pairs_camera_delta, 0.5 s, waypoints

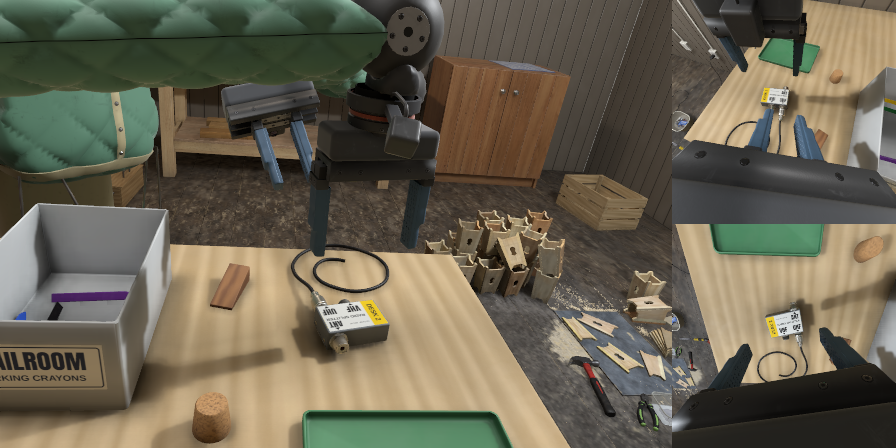R 31 15 522, -9 91 41, -94 6 -35, 95. L -51 -59 590, 31 91 -26, -94 25 -24, 30. Camera 372, 10 -89 -44

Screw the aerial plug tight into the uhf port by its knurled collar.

done
